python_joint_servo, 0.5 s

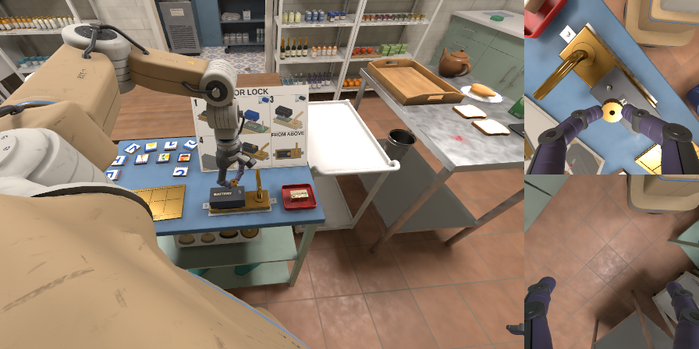R joints 35 3 18 79 -20 -115 -89, 458 -364 947, 0 0 -100, 0 100 0, 126, tips 0 -74 146, 0 74 147. L joints 98 62 -112 110 -75 -2 144, 330 404 975, 0 0 -100, -99 -12 0, 19, tips 0 19 145, 0 -17 146. Torso joints 608. Base. Head 42 48. Camera 72 53 1478, 50 45 -74, 67 -74 0
right.servo_j([0.614, 0.049, 0.321, 1.384, -0.347, -2.003, -1.546])
right.gripper.move(0.126)
right.move_thumb(0.000, -0.074, 0.146)
right.move_index(0.000, 0.074, 0.147)
left.servo_j([1.718, 1.086, -1.957, 1.927, -1.305, -0.032, 2.514])
left.gripper.move(0.019)
left.move_thumb(0.000, 0.019, 0.145)
left.move_index(0.000, -0.017, 0.146)
torso.move(0.608)
base.move(0.000, 0.000, 0.000)
head.move(0.734, 0.836)

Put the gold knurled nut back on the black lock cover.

right.servo_j([0.614, 0.049, 0.322, 1.384, -0.347, -2.004, -1.547])
left.servo_j([1.630, 1.040, -1.928, 1.897, -1.259, -0.072, 2.845])
left.gripper.move(0.004)
left.move_thumb(0.000, 0.010, 0.142)
left.move_index(0.000, -0.006, 0.142)
